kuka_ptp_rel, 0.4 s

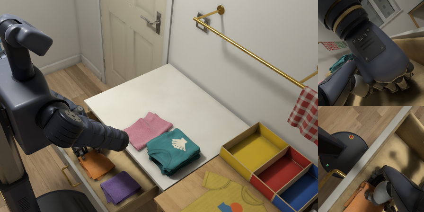R joints 44 -1 -109 89 45 -86 13, 221 28 718, 0 -71 -70, 0 70 -71, 25, tips 15 27 124, 21 67 125, 4 67 125, -12 68 121, -27 69 109. L joints 14 38 -65 86 -54 37 69, 306 28 717, 0 -53 -85, 0 85 -53, 20, tips 15 -32 124, 21 -66 125, 4 -67 125, -13 -64 122, -28 -66 109. Torso joints 753. Base. Camera -204 -979 2095, 49 53 -69, 77 -63 6

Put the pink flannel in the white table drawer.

R: PTP_REL {A1 -5.12, A2 -2.84, A3 5.89, A4 -4.49, A5 -4.32, A6 -3.67, A7 -4.61}
R: GRIP(24.9)
L: PTP_REL {A1 -0.52, A2 2.72, A3 1.29, A4 0.58, A5 1.28, A6 1.87, A7 -0.94}
L: GRIP(18.6)
L: SET_thumb({thumb_x 0.0, thumb_y 2.8, thumb_z 1.2})
L: SET_index({index_x 0.0, index_y -0.4, index_z 1.2})
L: SET_middle({middle_x 0.0, middle_y 1.0, middle_z 0.0})
L: SET_little({little_x 0.0, little_y 1.3, little_z 0.0})
SET_torso({t1 -0.8})
